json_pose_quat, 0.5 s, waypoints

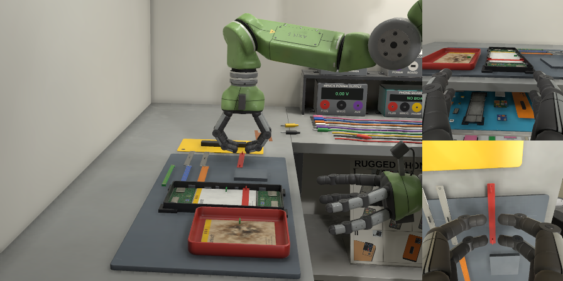R 462 -312 29, 0 0 -100, -100 2 0, 15, tips 18 -15 131, 18 15 131, -18 15 130, -18 -15 131. L 303 3 27, 99 1 -17, 1 -100 0, 126, tips 18 74 147, 18 -74 147, -18 -74 146, -18 74 147. Base. Camera 428 1026 379, 7 -97 -24, -100 -8 1
{"right": {"position": [0.462, -0.312, 0.029], "rotation": [0.001, -0.701, 0.713, 0.002], "gripper": 0.015, "thumb": [0.018, -0.015, 0.131], "index": [0.018, 0.015, 0.131], "middle": [-0.018, 0.015, 0.130], "ring": [-0.018, -0.015, 0.131]}, "left": {"position": [0.303, 0.003, 0.027], "rotation": [0.004, -0.764, -0.002, -0.645], "gripper": 0.126, "thumb": [0.018, 0.074, 0.147], "index": [0.018, -0.074, 0.147], "middle": [-0.018, -0.074, 0.146], "ring": [-0.018, 0.074, 0.147]}, "base": [0.000, 0.000, 0.000]}

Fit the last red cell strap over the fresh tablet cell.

{"right": {"position": [0.462, -0.319, 0.006], "rotation": [-0.002, -0.701, 0.714, -0.002], "thumb": [0.019, -0.016, 0.131]}, "left": {"position": [0.303, 0.004, 0.027], "rotation": [0.004, -0.764, -0.003, -0.645]}}
